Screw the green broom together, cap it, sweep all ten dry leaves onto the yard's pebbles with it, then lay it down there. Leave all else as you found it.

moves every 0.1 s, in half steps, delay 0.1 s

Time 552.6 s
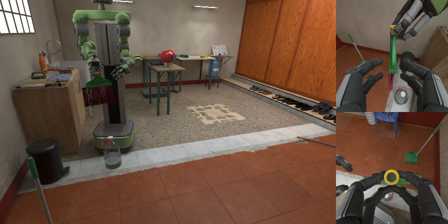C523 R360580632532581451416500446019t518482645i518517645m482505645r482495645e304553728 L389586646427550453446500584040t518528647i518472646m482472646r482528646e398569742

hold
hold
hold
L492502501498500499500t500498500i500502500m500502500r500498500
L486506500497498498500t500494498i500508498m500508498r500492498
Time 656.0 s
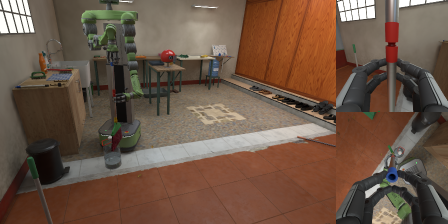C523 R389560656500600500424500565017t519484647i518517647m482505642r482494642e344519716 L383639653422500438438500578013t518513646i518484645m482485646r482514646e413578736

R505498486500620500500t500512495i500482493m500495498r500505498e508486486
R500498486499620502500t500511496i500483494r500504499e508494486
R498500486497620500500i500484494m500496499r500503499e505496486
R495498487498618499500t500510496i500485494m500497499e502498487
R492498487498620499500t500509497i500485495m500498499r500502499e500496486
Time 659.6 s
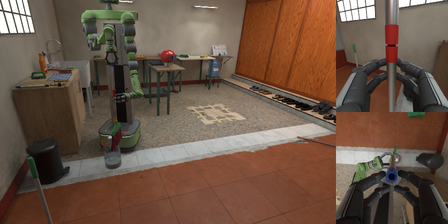C523 R384561657500600500407500463027t518478647i518522647m482513644r482486644e341517718 L383639653422500438438500578013t518513646i518484645m482485646r482514646e413577735

Rm500506501
R494498501500474500500m500503501r500497501
R490498497500430500500m500502501
R486498492500396500500r500499500e499526487
R485498490500384500500r500499500e499526484
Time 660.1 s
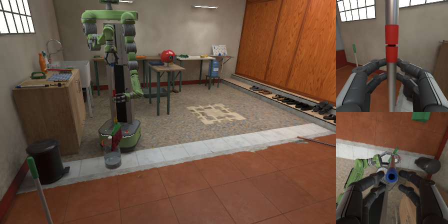C523 R384561656499600500417500444031t518476647i518523647m482523646r482478646e340518718 L383639653422500438438500578013t518513646i518484645m482485646r482514646e413577735

R489498487501380498500e500514486
R493498485501380498500e500500486
R496498485500380500500e503496485
R499498484500382500500e505494486
R503498485500382500500e506496485
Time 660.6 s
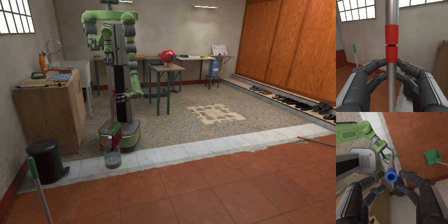C523 R382561652500600501507501400031t518476647i518523647m482523647r482477646e341520714 L383639653422500438438500578013t518513646i518484645m482485646r482514646e413579736

R508498489500382500500e509496484 Le501496496
R511498491500380497500e509498487
R512498494500380497500e511496488
R512500497500380500500e511494491
R516496502500382500500e513498492
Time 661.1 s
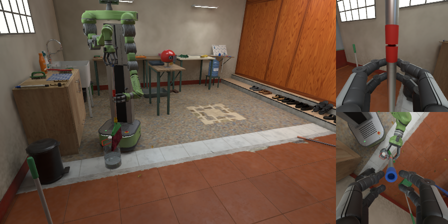C523 R384561649500600501590500457031t518476647i518523647m482523647r482477646e343519711 L383639653422500438438500578013t518513646i518484645m482485646r482514646e413579736

R516496504500380500500e513500495 Le501496498
R517498507498380499500e511500498
R515498510498380499500e509502501
R511498515500382500500e508502503
R507498517500382500500e505500506
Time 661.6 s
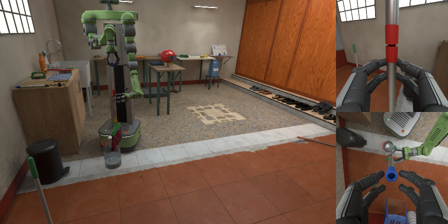C523 R389561649500600500582500557031t518476647i518523647m482523647r482477646e346519710 L383639653422500438438500578013t518513646i518484645m482485646r482514646e413578736

R506498519500382500500e501500508
R502498521500380500500e500502510
R499500522500380500500e497504510
R495498521500380500500e495504511
R490498520500380500500e493502513
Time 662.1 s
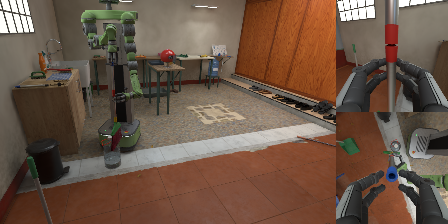C523 R390561653500600500490500600031t518476647i518523647m482523647r482477646e346520713 L383639653422500438438500578013t518513646i518484645m482485646r482514646e413578736

R487498518500382500500e492504511
R486498517500382500500e491506509
R483498513502380501500e492514504
R480498510502380501500e493520500
R484498506501406498500e494518498
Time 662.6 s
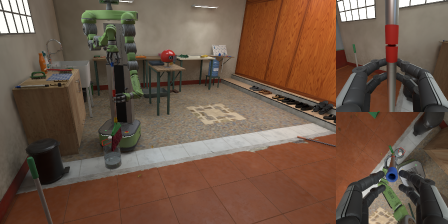C523 R388561657500600500409500541031t518476647i518523647m482523647r482477646e344522716 L383639653422500438438500578013t518513646i518484645m482485646r482514646e413578735

R490500503500452500500
R496498502500486500500
hold
hold
hold
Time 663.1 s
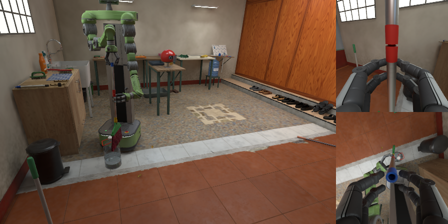C523 R386561657500600500400500499031t518476647i518523647m482523647r482477646e343524716 L383639653422500438438500578013t518513646i518484645m482485646r482514646e413579736

R495498504t500503500i500497500m500497500r500502500
Rt500505500i500495500m500494500r500505500
Rt500505500i500495500
Rt500505500i500495500m500494500r500505500
Rt500505500i500495500m500495500r500505500 Lt500475487i499534480
Rt500505498i500493498m500494498r500506498
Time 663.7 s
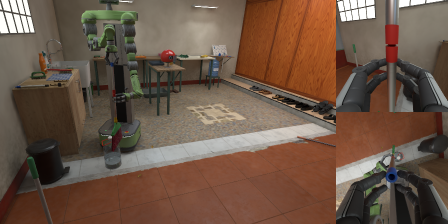C523 R386561657500600500400500499021t518481647i518519647m482518647r482481646e343524716 L383639653422500438438500578013t518513646i518484645m482485646r482514646e413579736

Rt500514494i500480491m500481491r500518492
R498498503t501521490i500469484m500473485r500527486
R499498502500508500500t500519491i500473486m500481489r500519490
R504496501500546500500t500519492i500474488m500486493r500514493
R512496501500590500500t500517493i500475489m500487494r500512494
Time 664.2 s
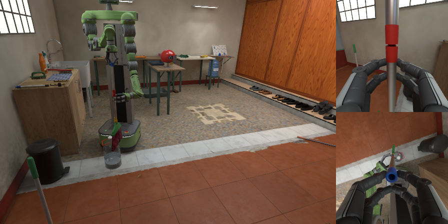C523 R386561657500600500400500501017t518484646i518517646m482505642r482494642e343524716 L383639653422500438438500578013t518513646i518484645m482485646r482514646e413579736

R514498498498614499500i500476490m500488495r500512495
R515498493497620500500t500516493m500489495r500511495
R511498491499620502500t500516494i500477491r500510496
R508498489500620500500t500515494i500478491m500490495e509482487
R503498485498618499500t501514494i500479491m500491496r500509496e506498485 Le501496498
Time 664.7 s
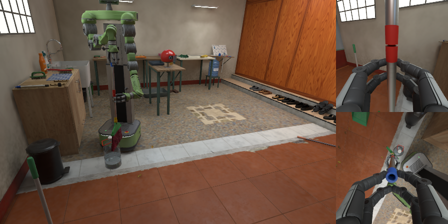C523 R389561655499600500441499581017t518484646i518517646m482505642r482494643e344517715 L383639653422500438438500578013t518513646i518484645m482485646r482514646e413579736

R499498484498620499500t501513495i500480492m500493497r500507497e506500485
R496498485498620499500t500512495i500482492m500494497r500506497e503498485
R494500488500620500500t500511496i500483493m500494498r500505498e502496487
R489498487500620500500m500495498e499496487
R485498490500620500500r500505498e498498489
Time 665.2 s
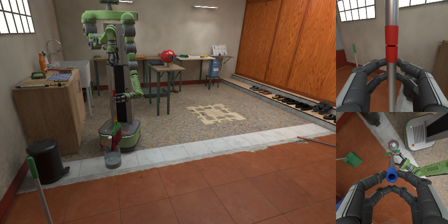C523 R390562651500600500542500591017t518484646i518517647m482505643r482493643e345516712 L383639653422500438438500578013t518513646i518484645m482485646r482514646e413579736

R483498493500620500500t500510496i500484494m500496498r500504498e494498491
R481498496500618500500i500485494e493500495
R478498499500620500500e491502499
R479498502500620500500m500497498e490502500
R481498506500620500500e490504503
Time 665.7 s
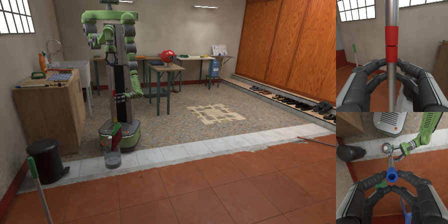C523 R386562648500600500600500509018t518484646i518517647m482505643r482493643e344516711 L383639653422500438438500578013t518513646i518484645m482485646r482514646e413579736

R483498510500620500500e491506506
R484498516500620500500e491506509
R486498517500620500500i500483493m500495498r500505498e490504510
R487498518500620500500t500511496m500494498e492504511
R490500520500620500500e495504511
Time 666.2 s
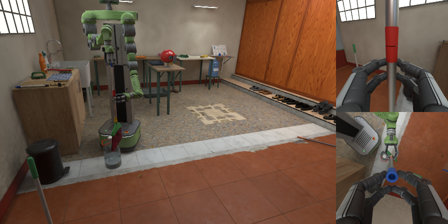C523 R382562650500600500556500417018t518484646i518517647m482506643r482493643e341517713 L383639653422500438438500578013t518513646i518484645m482485646r482514646e413578736

R496498522500620500500e496504512
R502498521500620500500e499504512
R503498520500620500500e501504508
R506498519500620500500t501510496i500484494m500496498r500504498e501498508
R510498517500620500500i500485494m500497498e505496506
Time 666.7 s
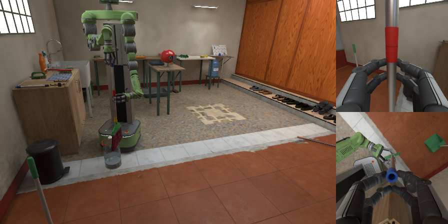C523 R382562655500600500455500411018t518483647i518517647m482505643r482493643e340519717 L383639653422500438438500578013t518513646i518484645m482485646r482514646e413578736

R512498514500612500500r500503499e507492505 Li499534480m499536479r499467482
R507498507500572500500
R502498504500530500500i500484494m500496498r500504498
hold
hold
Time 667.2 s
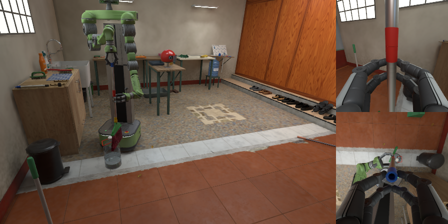C523 R384562657500600500406500465018t518483647i518517647m482506643r482493643e340517718 L383639653422500438438500578013t518513646i518484645m482485646r482514646e413578735

Rt500508497i500488496m500496499
Rt500503499i500496499m500499500r500501500
Rt500499500i500501500m500501500r500499500
Rt500499500i500501500m500501500r500498500
Rt500498500i500502500m500502500r500498500
Rt500498500i500502500m500503500r500497500
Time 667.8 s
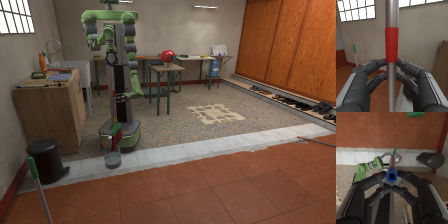C523 R384562657500600500406500465021t518481647i518519647m482507643r482491643e340517718 L383639653422500438438500578013t518513646i518484645m482485646r482514646e413578735

Rt500495500i500505500m500509501r500492501
Ri500504500m500512502r500490502
Rm500511503r500490503
Rm500508502r500493502
R496498502500492500500m500505501r500495501
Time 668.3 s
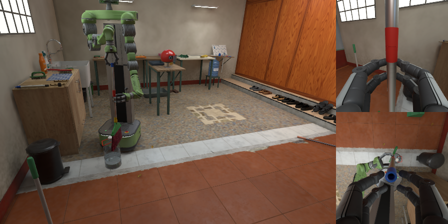C523 R384562657500600501406500465031t518476647i518523647m482519646r482480646e340517718 L383639653422500438438500578013t518513646i518484645m482485646r482514646e413578735

R490498500500454500500
R486498495500414500500
R486498492498390499500e499528487
R488498489498384499500e500522486
R491500489500384500500e500508486
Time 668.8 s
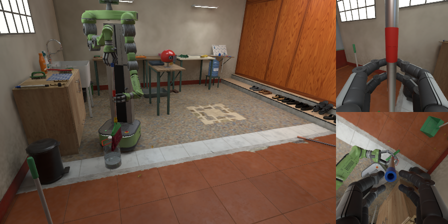C523 R382562655500600500443500418031t518476647i518523647m482523646r482477646e340520717 L383639653422500438438500578013t518513646i518484645m482485646r482514646e413578735

R493496485500386500500e502498484
R496498485500384500500e504498484 Le501496498
R500498486500384500500e506496482
R504498488500384500500e509494484
R507498490500392500500e509498484
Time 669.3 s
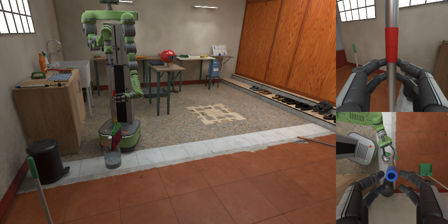C523 R382562651500600500541500409031t518476647i518523647m482523646r482477646e341521713 L383639653422500438438500578013t518513646i518484645m482485646r482514646e413578736

R503498495500430500500 Le501496498
R500498500500472500500
hold
hold
R499498504
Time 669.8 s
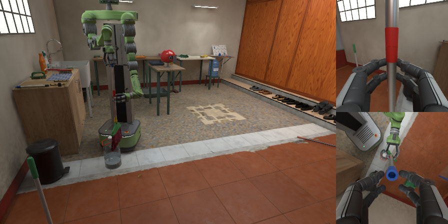C523 R383562649499600500574501433031t518476647i518523647m482523646r482477646e342520711 L383639653422500438438500578013t518513646i518484645m482485646r482514646e413578736

R501498506t500504500i500496500m500498501r500502501
Rt500506500i500494500m500496501r500507501
R499498504m500495500r500504500
Rt500506500i500494500m500494500r500506500
Rt501502499i500498499m500498499r500502499
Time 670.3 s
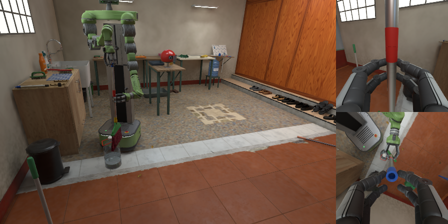C523 R383562649499600500574501433021t518481647i518519647m482519647r482481647e342520712 L383639653422500438438500578013t518513646i518484645m482485646r482514646e413578736

Rt501510495i500484493m500486494r500515494
R497498505500506500500t500519491i500472486m500475487r500526487
R494498508498542499500t500521491i500470485m500474487r500526487
R491496513498580499500t500521490i500470485m500482491
R490496517500604500500t500520491i500471486m500484492r500516492
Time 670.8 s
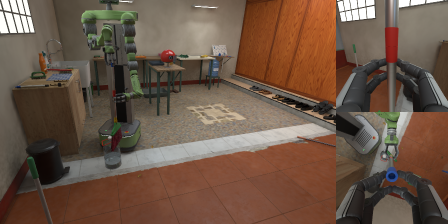C523 R383562650500600500560500420017t518484646i518517646m482506641r482495641e342520712 L383639653422500438438500578013t518513646i518484645m482485646r482514646e413578736

R492496519500608500500t500519492i500472487m500485493r500515493e493490513
R496498519500608500500t501518492i500473487m500486493r500514493e495500511
R499498519500608500500t501517493i500474488m500487494r500513494e497504510
R503498520500610500500i500475489m500488494r500512494e500502510
R503498517500610500500t501516493i500477490m500489495r500511495e501504508 Lt500481489i500524486m500526484r500473483
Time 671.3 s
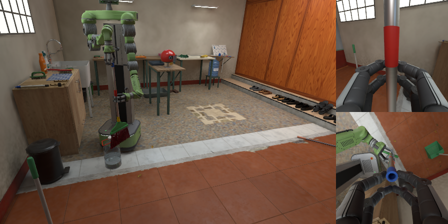C523 R382562654500600501471500404017t518484646i518517646m482506642r482495642e340518716 L383639653421500438438500579000t518505643i518495640m482495642r482505642e413578735

R508494516498608499500t500515494m500490495r500510495e503498507 Li500523487
R510496514497600500500t500511496i500477490m500492497r500508497e504494505 Lt500506504i500491506m500491505r500506504
R504496508499562502500i500478490m500493497r500507497e503494502 Lt500503504i500494506r500503504
Rt500511496i500480491m500494497r500506497 Lt500501503i500496505r500501503
Ri500482493m500495498r500505498 Lt500497501i500498502r500498502
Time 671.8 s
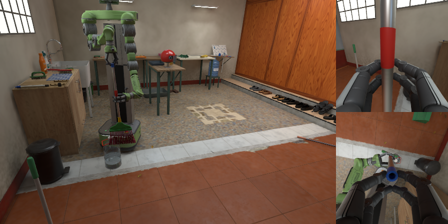C523 R384562657500600501413500450017t518483647i518516646m482506643r482495643e340518718 L383639653422500438438500578004t518508646i518488647m482488646r482508646e413578736

Rt500512495i500485494m500496498r500504498 Lt500497499i500504499m500503499r500497499
Ri500486494m500497498r500503498 Lt500488494i500518491m500518492r500484491
R498498503t500511496i500486495m500497499r500503499 Lt500479487i500532481m500532482r500471481
Lt500476485i500535477m500534478r500468477
R498498503i500485494m500496498r500504498
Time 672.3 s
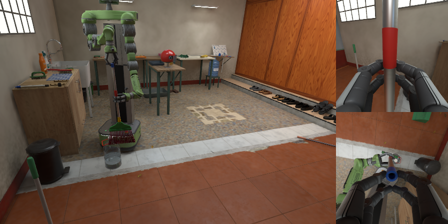C523 R384563657499600501413500450018t518483647i518517647m482507643r482494643e340518718 L383639653422500438438500578000t518503645i518493645m482493644r482503644e413578736

Rm500496498 Lt500481489i500528483m500527484r500474483
Lt500485491i500524487m500523488r500478487
Lt500486492i500522488m500521489r500480488
Lt500491496i500515493m500514494r500487494
hold
Lr500486493
Lt500492496i500514494m500513494r500488494
Lt500502499i500503498m500503498r500499498
Lt500515501i500489501m500489501r500515501
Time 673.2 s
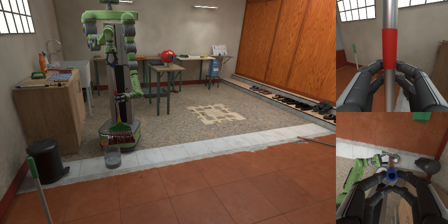C523 R384563657500600501413500450018t518483647i518517647m482507643r482494643e340518718 L383639653422500438438500578000t518504646i518493646m482492645r482504645e413578736

Lt500518501i500481501m500482502r500522502
Lt500517501m500483502
hold
hold
hold
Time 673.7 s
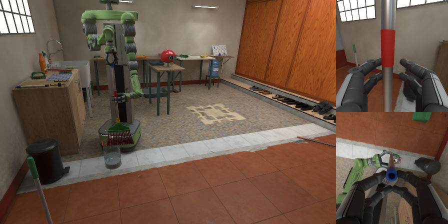C523 R384563657499600501413500450018t518483647i518516646m482507643r482494643e340518718 L383639653422500438438500578034t518525647i518475647m482475647r482525647e413578736

hold
Ri501486495m500497499r500503499
hold
hold
hold
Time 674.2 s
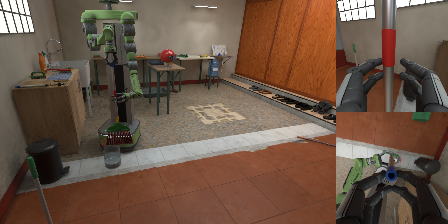C523 R384563657499600501413500450018t518483647i518517647m482507643r482494643e340518718 L383639653422500438438500578036t518526647i518474647m482474647r482526647e413578736

hold
L496498502
Ri501487495m500498499r500502499
Rt500510496i501487495 L496498502
Ri501487495
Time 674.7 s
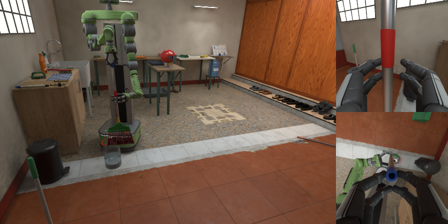C523 R384563657499600501413500450018t518483647i518517647m482507643r482494643e340518718 L383639653422500438438500578036t518526647i518474647m482474647r482526647e413578736

Ri501487495
hold
hold
R498496503500496500500
R496496502500490500500
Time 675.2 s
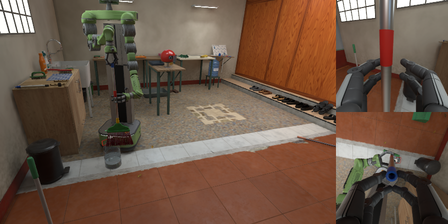C523 R384563657499600501413500450018t518483647i518517647m482507643r482494643e340518718 L383639653422500438438500578036t518526647i518474647m482474647r482526647e413578736

R493496503500482500500
R490496500498474499500
R488494499498464499500
R487494498500456500500
R487494498500452500500
